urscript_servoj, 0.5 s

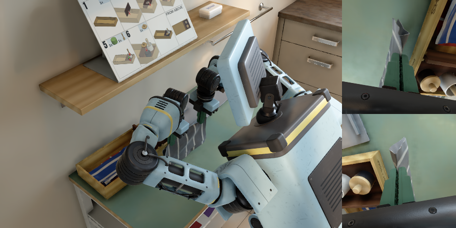R joints 144 15 -81 105 102 -98 3, 443 -1 161, 15 1 -99, -99 1 -15, 2. L joints -15 137 76 120 112 -85 -16, 447 172 161, 15 0 -99, 99 1 15, 2. Torso joints 249. Base. Camera -250 879 1052, 55 -57 -61, -74 -68 -4
servoj([2.5216, 0.2542, -1.4083, 1.8335, 1.7803, -1.7136, 0.0453]) # right
rq_move(250) # right
servoj([-0.2618, 2.3866, 1.3234, 2.0977, 1.9583, -1.4887, -0.2810]) # left
rq_move(250) # left
set_torso([0.249])
set_base([0.000, 0.000, 0.0000])

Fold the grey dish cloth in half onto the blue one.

servoj([2.5211, 0.2550, -1.4085, 1.8334, 1.7799, -1.7134, 0.0444]) # right
servoj([-0.2623, 2.3878, 1.3232, 2.0965, 1.9581, -1.4887, -0.2813]) # left
rq_move(248) # left
set_base([0.014, 0.074, 0.0017])
